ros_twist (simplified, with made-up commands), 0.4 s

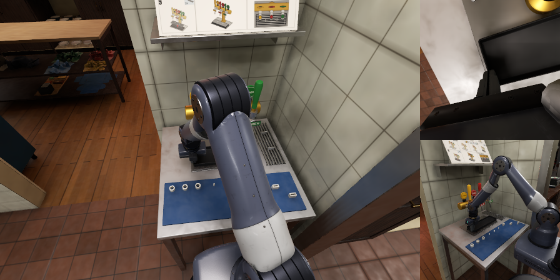R 551 148 46, 17 0 -99, 0 -100 0, 2. Base. Head -8 47. Camera 20 144 756, 67 -9 -74, -13 -99 0

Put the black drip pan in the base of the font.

twist: {linear: {x: 0.002, y: -0.008, z: -0.017}, angular: {x: -0.06, y: -0.17, z: -0.02}}
gripper: {position: 0.000}
cmd_vel: {linear: {x: 0.000, y: 0.000}, angular: {z: 0.000}}
head: {pan: 0.00, tilt: 0.00}
